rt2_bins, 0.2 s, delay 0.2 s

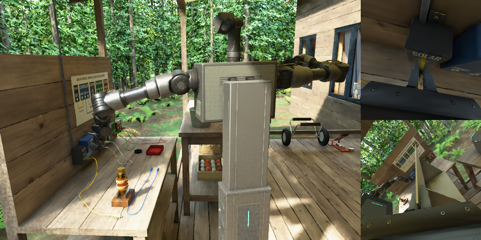R 482 -331 1364, 30 91 -29, 76 -42 -50, 3. L 369 775 930, 13 57 -81, 97 -23 0, 11. Base. Camera -1148 441 1471, 96 -15 -23, -16 -99 -3

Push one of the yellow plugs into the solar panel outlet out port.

0 128 128 128 128 128 128 255 128 127 128 128 128 128 254 128 128 128
